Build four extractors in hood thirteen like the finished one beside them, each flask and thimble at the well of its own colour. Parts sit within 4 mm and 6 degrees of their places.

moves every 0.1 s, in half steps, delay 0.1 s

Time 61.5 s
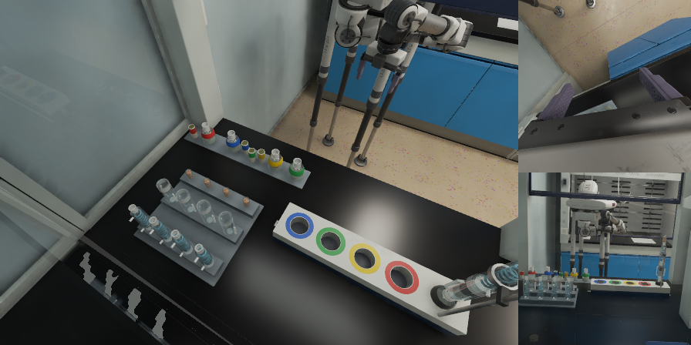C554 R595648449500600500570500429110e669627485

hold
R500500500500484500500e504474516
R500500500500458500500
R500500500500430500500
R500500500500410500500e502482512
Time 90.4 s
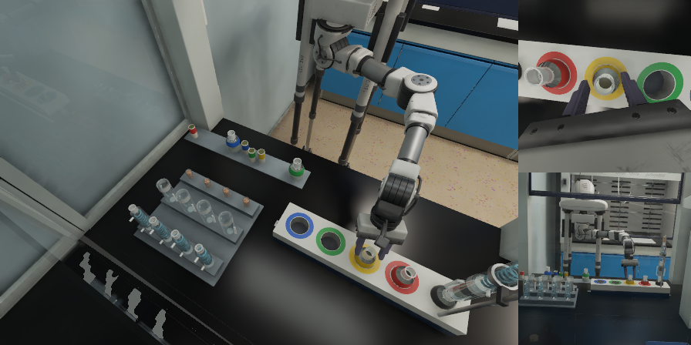C554 R568688312492594467403500523052e612629413

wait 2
R500488500
R500474502
R498456508
R491450520
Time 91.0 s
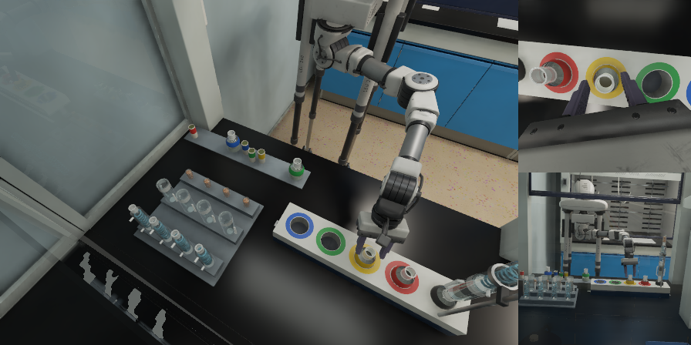C554 R568682313492594467403500523052e612627414

R479458545500504500500
R464476573500506500500
R455490593500508500500
R451498603502508500500
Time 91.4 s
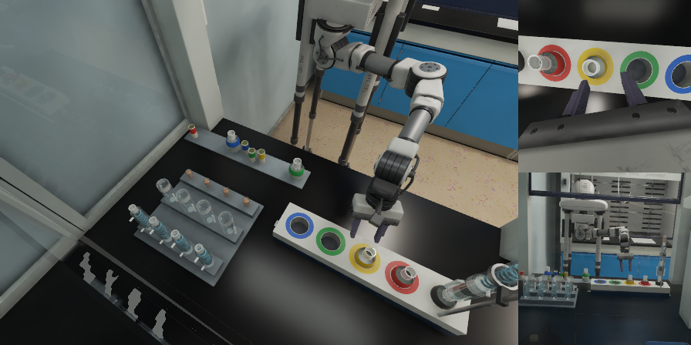C554 R562677326491594467404500526052e619621419

R449504607502508500500
R447508607502510500500
R447508607502510500500
R449508607502510500500
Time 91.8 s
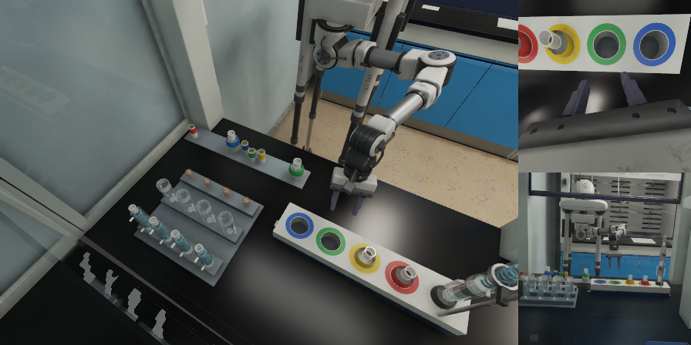C554 R550678350489594468406500533052e625618426

R449508607500508500500
R449508605500508500500
R447508605502510500500
R449508605502510500500
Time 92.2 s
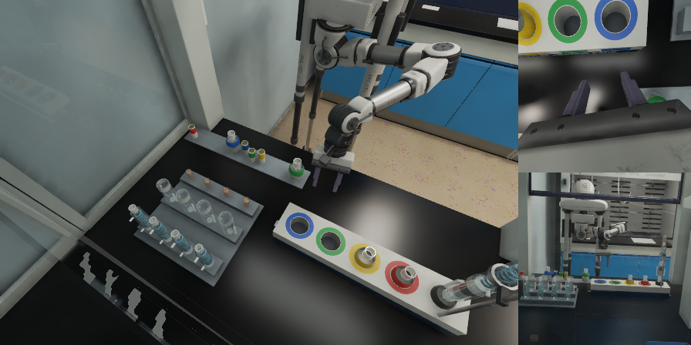C554 R540679372487594468408500539052e628614430

R449508607502508500500
R449508605502508500500
R451510599502508500500
R458514587e488500484
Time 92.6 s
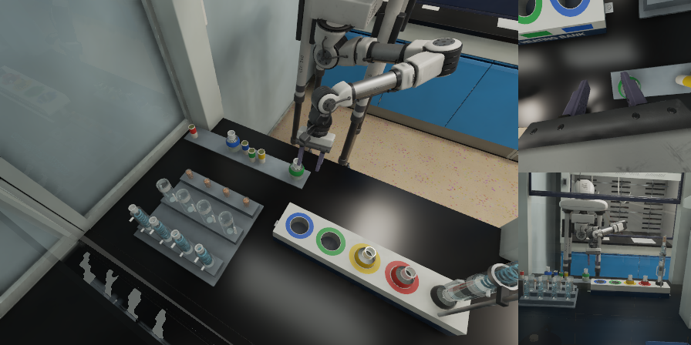C554 R531680390486594469410500543052e627612430

R470516563
R481516537
R492512516
R498504504500502500500
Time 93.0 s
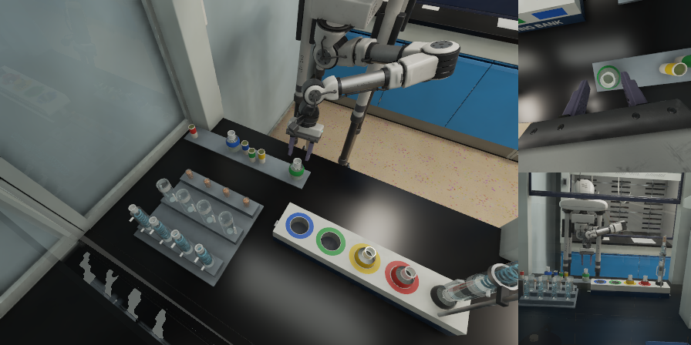C554 R527683400485594470410500544052e624612427

hold
hold
R500514500
R500528500
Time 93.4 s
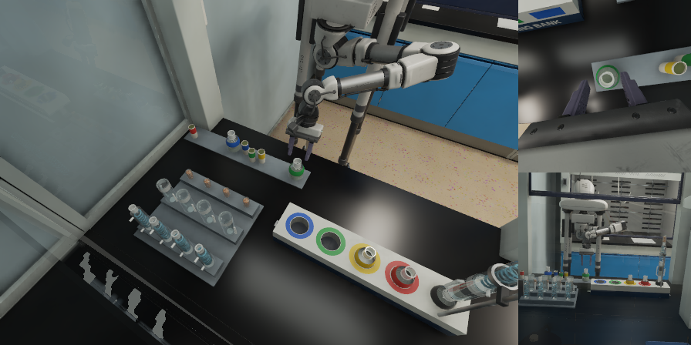C554 R527684400485594470410500544052e624613427

R500544502
R498550500
R500546500
R500534500
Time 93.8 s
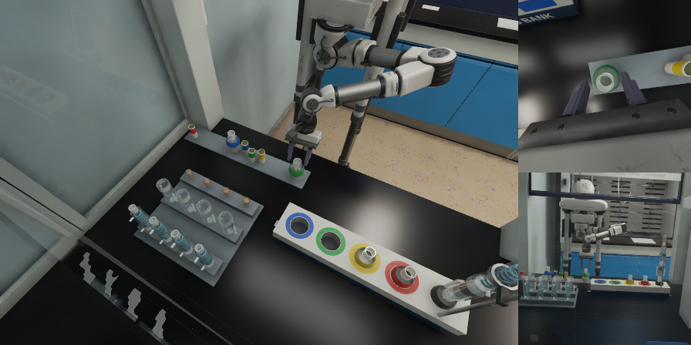C554 R527693400485594470410500545052e624618424

R500518500
hold
R500500500
R500500500500500500473
hold
R500500500
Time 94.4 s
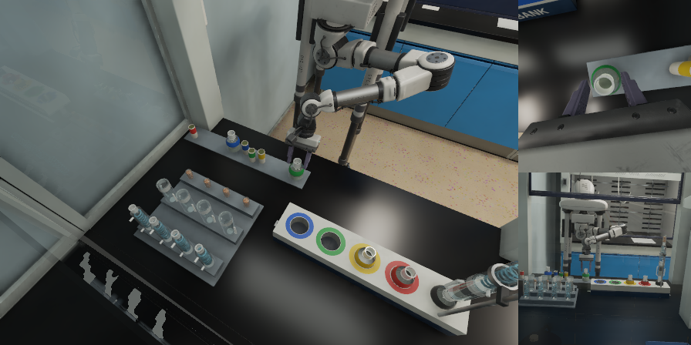C554 R527695400485594470410500545052e623619424

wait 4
R500500500500500500495
hold
hold
R500486500
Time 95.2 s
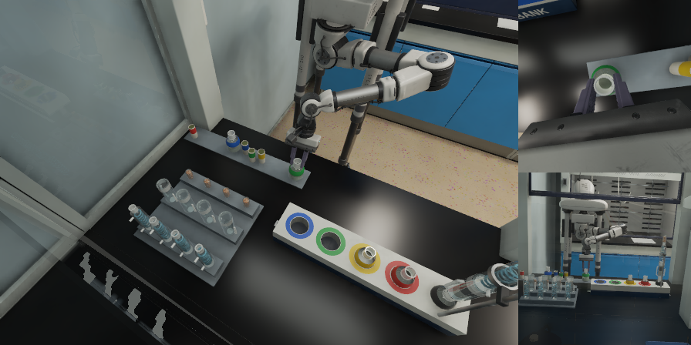C554 R527695400485594470410500545029e623619424

R500472500
R502452498
R502440492
R509436470500498500500
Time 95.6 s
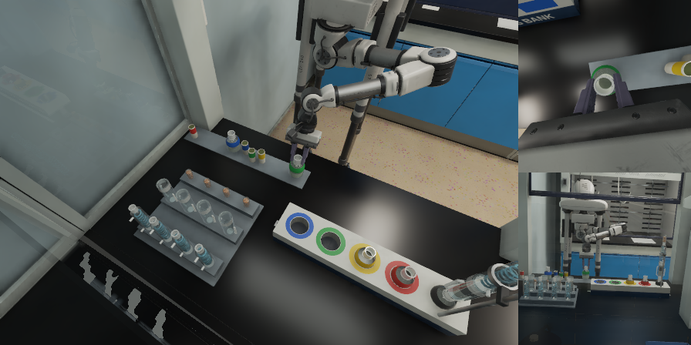C554 R527687399485594470410500544029e624614426

R516442442500496502500
R522450417500494502500
R527458403500494500500
R529466395500494500500
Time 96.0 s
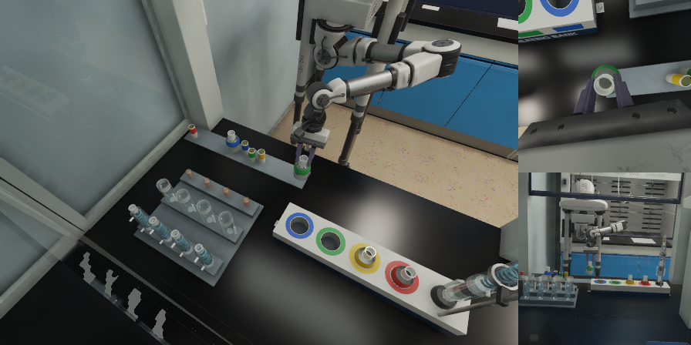C554 R531677384486594470409499541029e625612428

R529472393500494500500
R529478391498492500500
R529482391498492500500
R527486391498492500500
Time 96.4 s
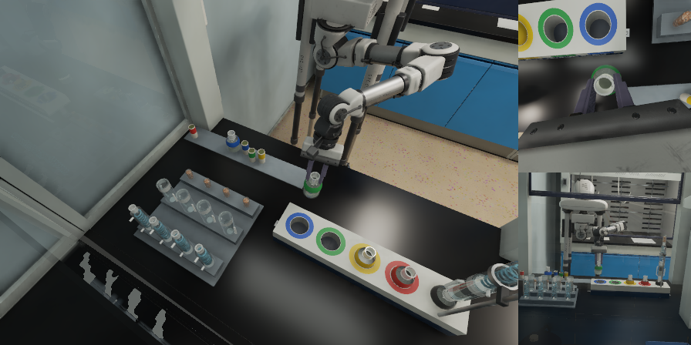C554 R537672362487594469407499537029e623613425

R529490391500492500500
R529496389498492500500
R527500391498494500500
R523506403498494500500
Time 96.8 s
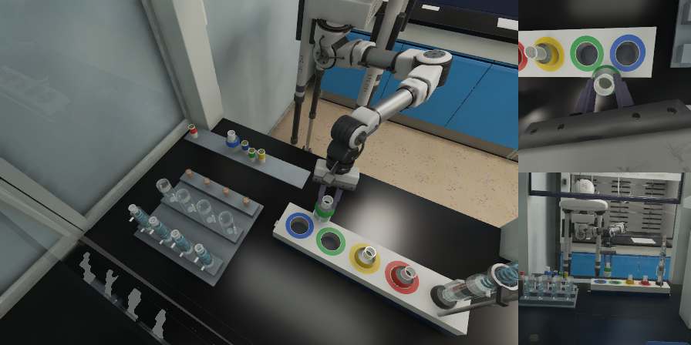C554 R543671339489594469405499532029e616616418

R520512421
R514516444
R509514464
R502508482
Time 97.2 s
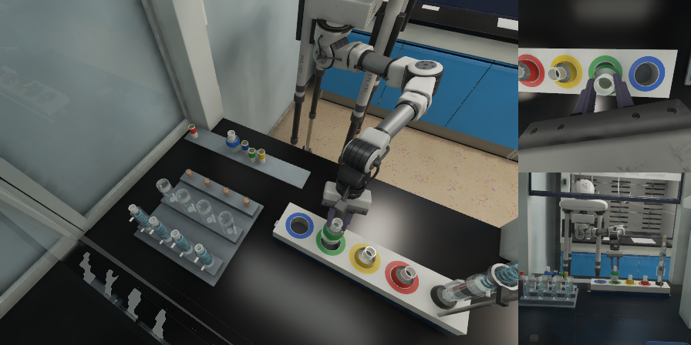C554 R546674327489594469405499531029e611619414

hold
hold
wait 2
R500510500
R500524500
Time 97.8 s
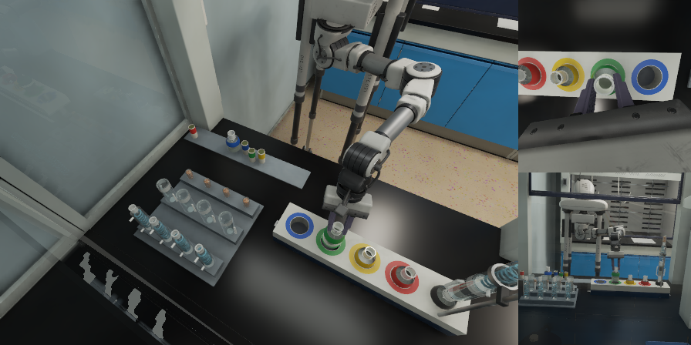C554 R546675326489594468405500531029e610620414

R500536500
R500542502
R500542502
R500538500
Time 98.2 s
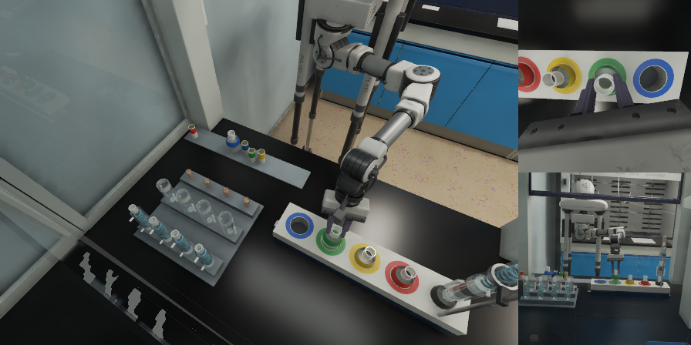C554 R546683326489594468405500531029e611624413

R500530500
R500520500
R500510500
hold
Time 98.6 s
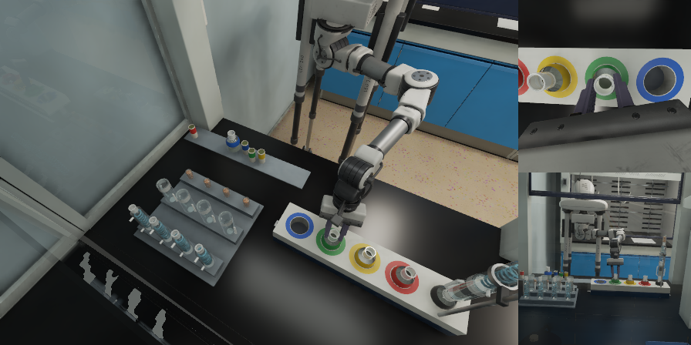C554 R546688326489594468405500531029e611626413

hold
R500502500500500498523
hold
hold
hold
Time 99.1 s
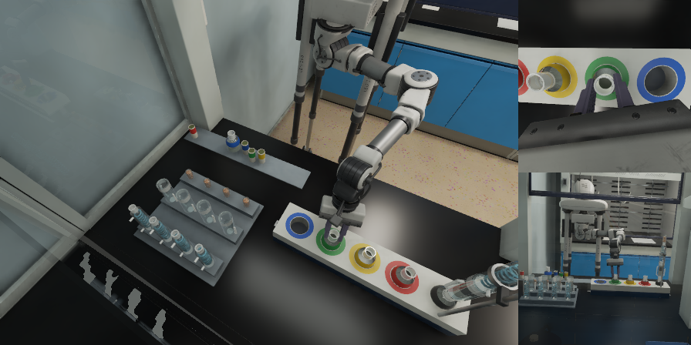C554 R546688326490594468405501531029e611626413

hold
R500500500
hold
hold
hold
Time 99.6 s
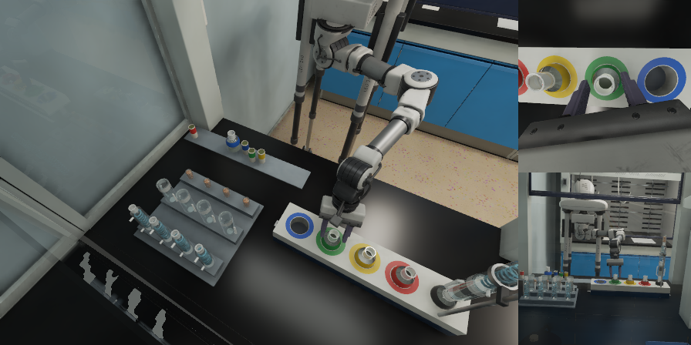C554 R546688326490594468405500531052e611626413

hold
R500488500
R500474502
R496456506
R490446514
R473450537500504500500
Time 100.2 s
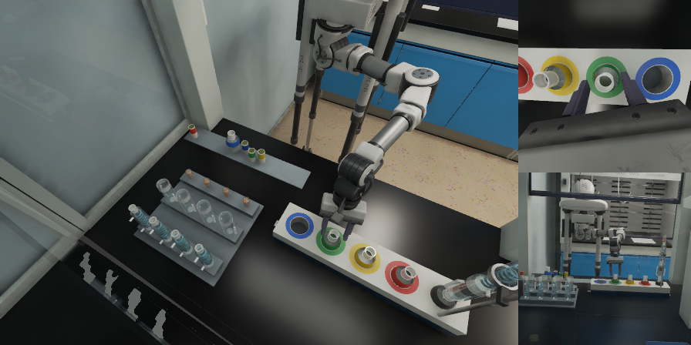C554 R545682327490594468405500531052e611622413

R456464561500508500500
R442480580500510500500
R436490586502512500500
R432498590502514500500
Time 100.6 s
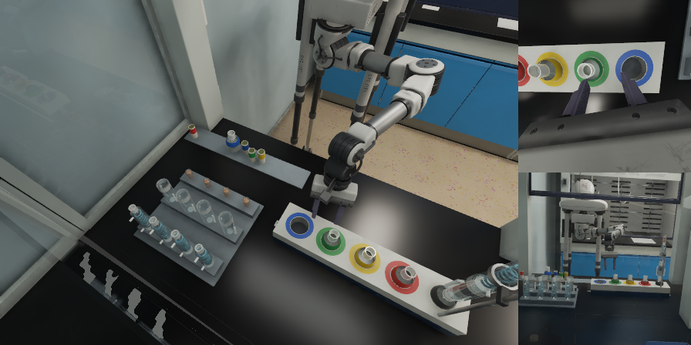C554 R536675340488594468407501536052e613617416

R434502590502514500500
R434504590500514502500
R434504590500514502500
R431506592502514500500
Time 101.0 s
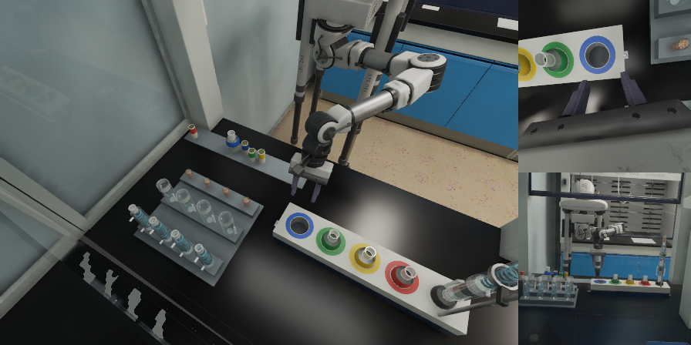C554 R522675358485594469411500545052e612614416

R431506592502516500500
R434506590500516500500
R434506590500514500500
R432506590502514500500
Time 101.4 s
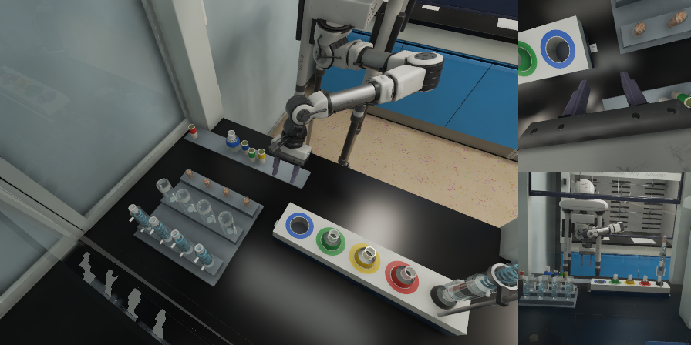C554 R507676379482594471416500555052e606612413

R432506590502514500500
R434506590500514500500
R436504590500514500500e443498474
R433504592502514500500
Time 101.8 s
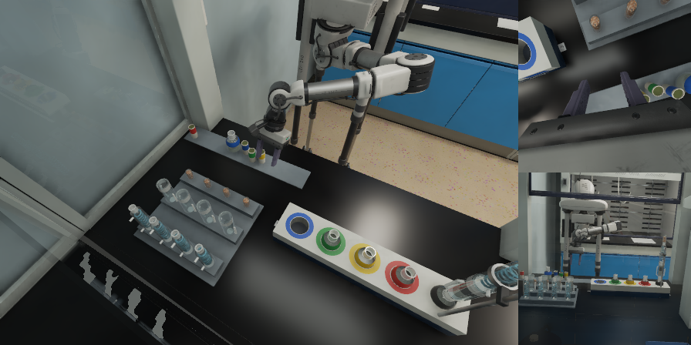C554 R494677398479594473422501563052e595610409

R434506590502514502500
R434508590500514502500
R434506590500514500500
R433506592500512500500
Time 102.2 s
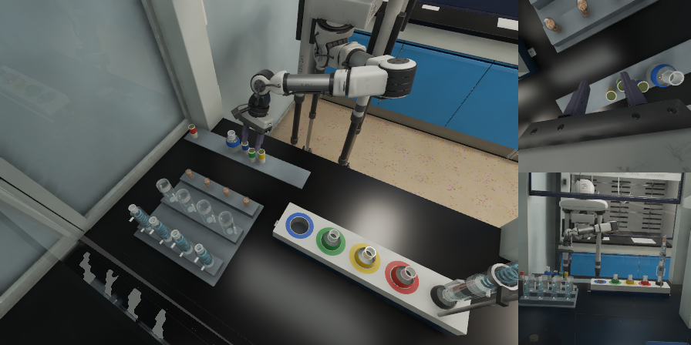C554 R480678417476594476429500570052e579609404

R434510590500512500500
R440514582500510500500
R446516573502506500500
R463518551
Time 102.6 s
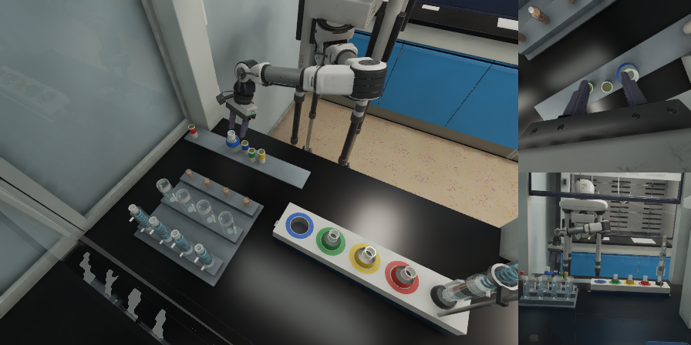C554 R469680432475594477433501575052e560608403

R479516531500502500500
R492510514
hold
hold
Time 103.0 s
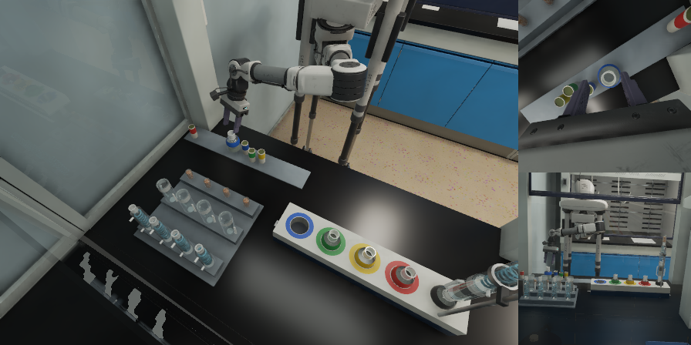C554 R465683438475594478434500575052e554609403

hold
R498514500
R496528502
R496544502
R496552502
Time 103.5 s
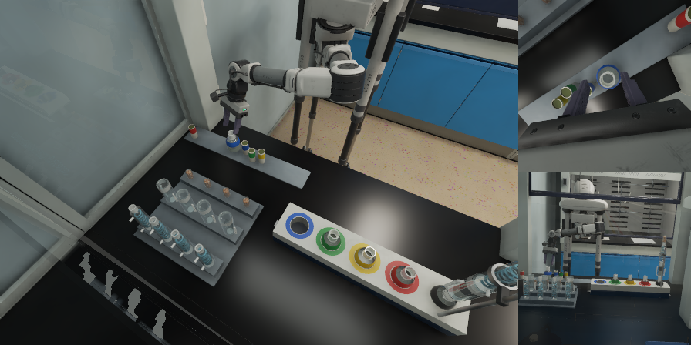C554 R464688438475594478434500575052e552612402

R498548502
R500534502
R500516500
R500506500
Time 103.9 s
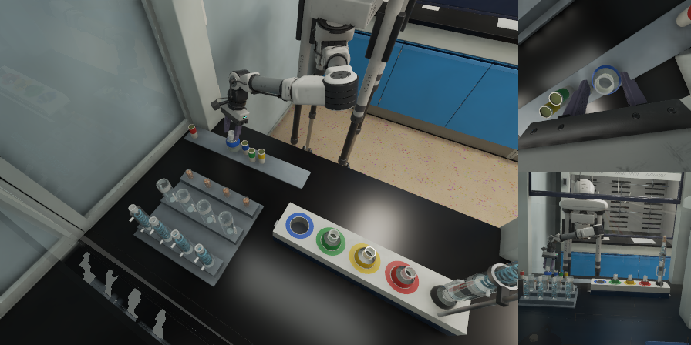C554 R464695438475594478434500575052e550616401

hold
R502500500500500500474
hold
hold
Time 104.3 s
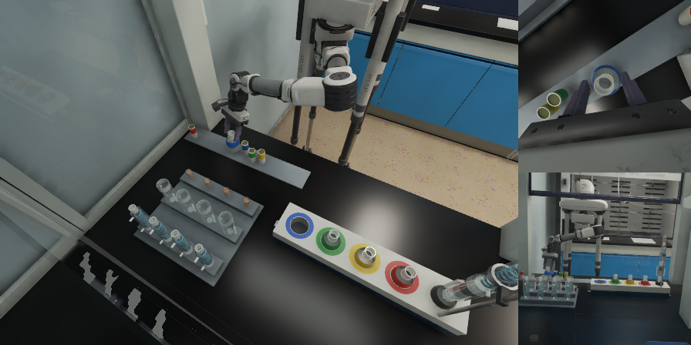C554 R465696438475594478434500575047e551616401

hold
hold
hold
R500500500500500500495
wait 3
R498488500
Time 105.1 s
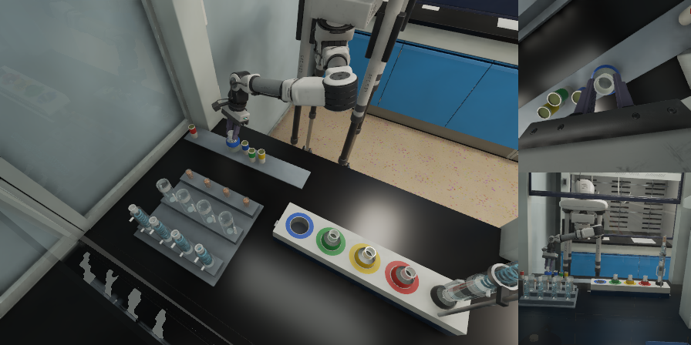C554 R464696438475594478434500575029e550616401

R498472500
R498450498
R498436496
R491428478500496500500
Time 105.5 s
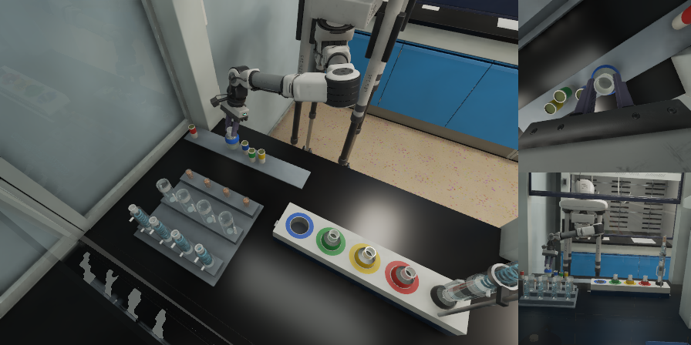C554 R464687438475594478434500575029e552611402

R487432458500490500500
R496446428500484500500
R510460408500480500500
R529470397500480502500
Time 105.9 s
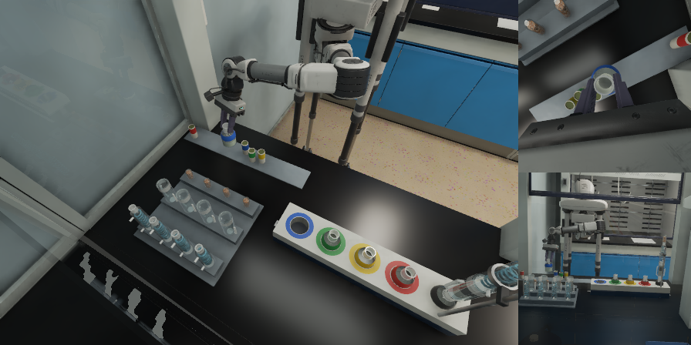C554 R463676425478594476427500568029e558607403

R541478397500482502500
R551484399500484500500
R557488401500484500500
R561490404500484500500
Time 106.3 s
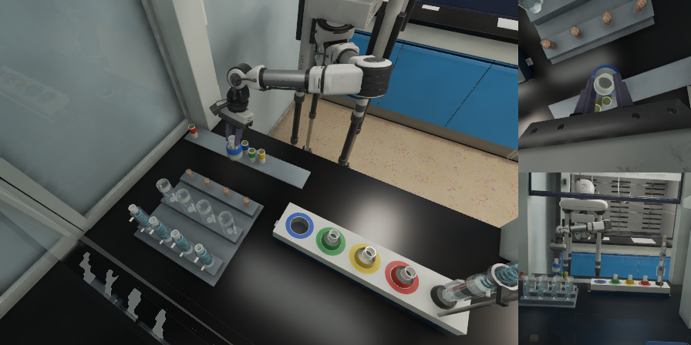C554 R473672404480594474419500559029e573607404

R563492406500486500500
R565492408498488500500
R566494410498488500500
R568496410500488500500
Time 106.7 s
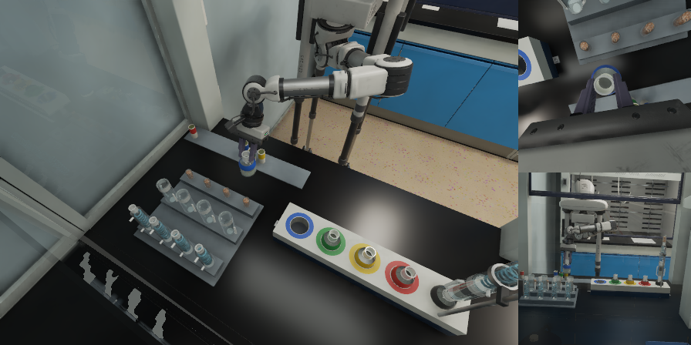C554 R486670385482594471414500551029e586608406

R570498412500488498500
R572498412500490498500
R572498414500490500500
R572500414500490500500
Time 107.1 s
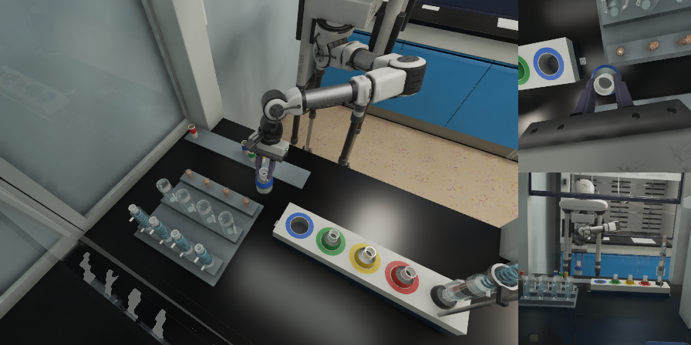C554 R500670367485594471411500545029e596611408

R572502414498492500500
R572506416498492500500
R572508418500494500500
R564510428500494500500
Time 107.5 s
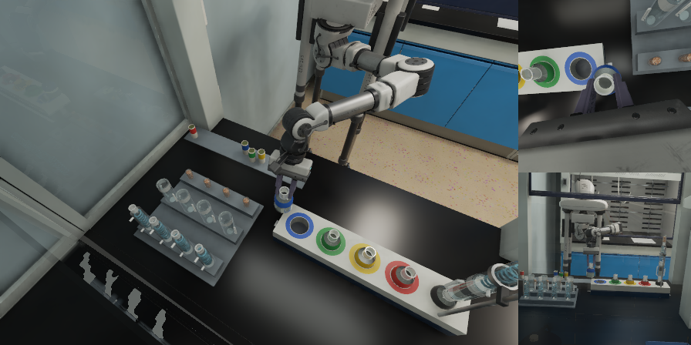C554 R517672348487595470408500540029e602614410

R552510439
R535512457
R523510473
R510508488
